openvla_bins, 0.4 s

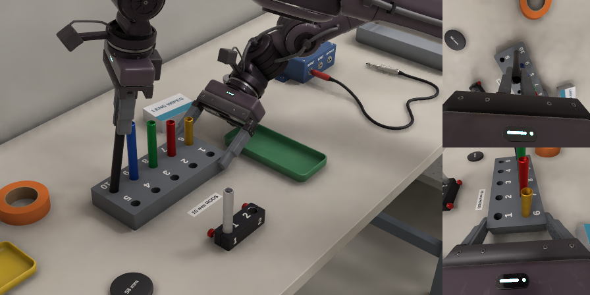R -35 2 1235, -56 80 -23, -76 -38 53, 100. L -147 -38 1050, -16 82 56, -33 -57 75, 14. Camera 728, 2 -82 -57

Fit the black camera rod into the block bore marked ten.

128 128 128 128 128 128 208 112 129 129 129 143 107 0
